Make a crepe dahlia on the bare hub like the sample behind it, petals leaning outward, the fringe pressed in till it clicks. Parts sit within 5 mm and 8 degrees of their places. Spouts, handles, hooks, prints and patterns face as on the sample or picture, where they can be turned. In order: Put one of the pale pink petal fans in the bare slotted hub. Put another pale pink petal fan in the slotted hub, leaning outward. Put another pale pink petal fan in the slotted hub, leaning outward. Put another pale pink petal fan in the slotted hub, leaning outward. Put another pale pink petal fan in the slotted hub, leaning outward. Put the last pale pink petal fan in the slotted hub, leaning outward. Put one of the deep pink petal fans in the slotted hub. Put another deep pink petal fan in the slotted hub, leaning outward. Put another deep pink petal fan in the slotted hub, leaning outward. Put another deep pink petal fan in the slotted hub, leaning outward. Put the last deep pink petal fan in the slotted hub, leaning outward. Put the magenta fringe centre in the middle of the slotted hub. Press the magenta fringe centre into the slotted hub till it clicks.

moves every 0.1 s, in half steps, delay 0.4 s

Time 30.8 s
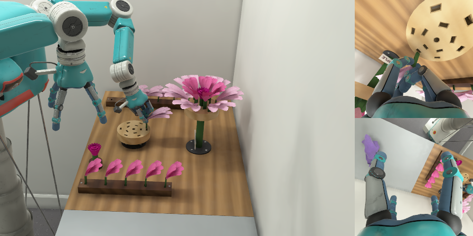C532 R446632461499600500543500590126t500427623i572500623m500572623r428500623e381592434 L479716593541591500409541500000t500477580i508500623m500506596r491500623e447636657

L500508500
L498508501
L498506501
hold
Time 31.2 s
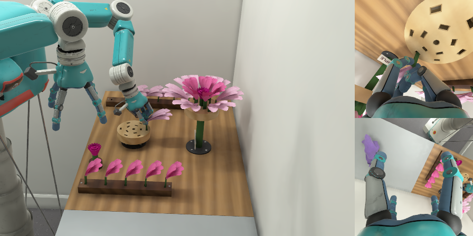C532 R446632461499600500543500590126t500427623i572500623m500572623r428500623e381592434 L479719593541591501409541500000t500477580i508500623m500506596r491500623e447637657

hold
L498504501
L498508501
L498512501
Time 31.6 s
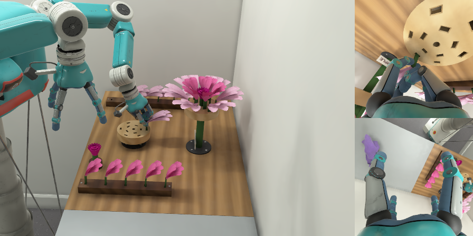C532 R446632461499600500543500590126t500427623i572500623m500572623r428500623e381592434 L479720593542591501409542500000t500477580i508500623m500506596r491500623e447638656

L498516501
L498516501
L498512501
hold
